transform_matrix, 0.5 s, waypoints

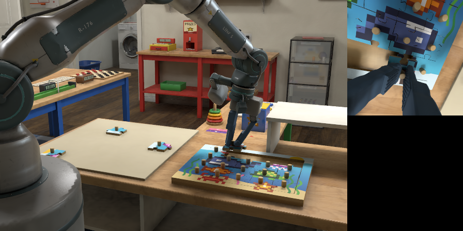R 641 -230 57, -2 17 -99, -11 98 17, 9. Base. Camera -434 -660 461, 83 48 -27, 50 -86 0
matrix: -0.993 -0.113 -0.023 0.641 -0.116 0.979 0.170 -0.230 0.003 0.171 -0.985 0.057; gripper: 0.009
base: 0.000 0.000 0.000

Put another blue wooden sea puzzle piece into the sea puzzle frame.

matrix: -0.993 -0.114 -0.023 0.639 -0.116 0.979 0.165 -0.236 0.004 0.166 -0.986 0.043; gripper: 0.000
